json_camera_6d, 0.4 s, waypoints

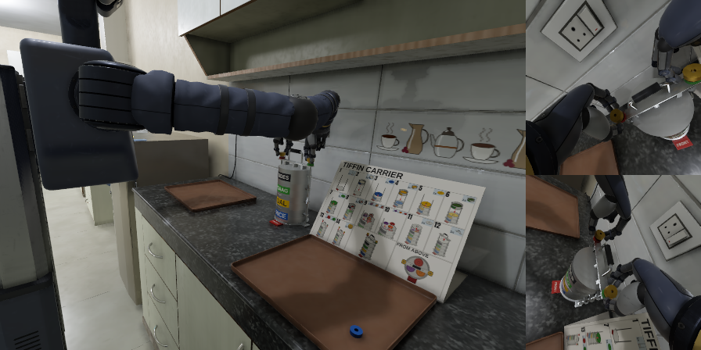R 173 -61 963, -4 97 23, -4 -24 97, 28, tips 15 25 124, 24 68 125, 6 68 125, -10 41 62, -21 39 58. L 78 -93 1082, -4 97 23, -77 12 -63, 28, tips 15 -25 124, 24 -68 125, 6 -68 125, -10 -39 64, -22 -40 58. Base. Camera 426, 4 -97 -23
{"right": {"position": [0.173, -0.061, 0.963], "rotation": [-0.998, -0.032, -0.048, -0.040, -0.235, 0.971], "gripper": 0.028, "thumb": [0.015, 0.025, 0.124], "index": [0.024, 0.068, 0.125], "middle": [0.006, 0.068, 0.125], "ring": [-0.010, 0.041, 0.062], "little": [-0.021, 0.039, 0.058]}, "left": {"position": [0.078, -0.093, 1.082], "rotation": [0.641, 0.199, -0.741, -0.766, 0.118, -0.631], "gripper": 0.028, "thumb": [0.015, -0.025, 0.124], "index": [0.024, -0.068, 0.125], "middle": [0.006, -0.068, 0.125], "ring": [-0.010, -0.039, 0.064], "little": [-0.022, -0.040, 0.058]}, "base": [0.000, 0.000, 0.000]}

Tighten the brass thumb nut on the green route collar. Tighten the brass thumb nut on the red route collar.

{"right": {"position": [0.173, -0.061, 0.962], "rotation": [-0.988, -0.004, -0.156, -0.150, -0.237, 0.960], "gripper": 0.028, "thumb": [0.015, 0.025, 0.124], "index": [0.024, 0.068, 0.125], "middle": [0.006, 0.067, 0.125], "ring": [-0.010, 0.041, 0.065], "little": [-0.021, 0.039, 0.060]}, "left": {"position": [0.079, -0.093, 1.082], "rotation": [0.989, 0.069, -0.130, -0.142, 0.223, -0.964], "gripper": 0.028, "thumb": [0.015, -0.026, 0.124], "index": [0.024, -0.067, 0.125], "middle": [0.006, -0.068, 0.126], "ring": [-0.010, -0.040, 0.065], "little": [-0.021, -0.040, 0.059]}, "base": [0.000, 0.000, 0.000]}
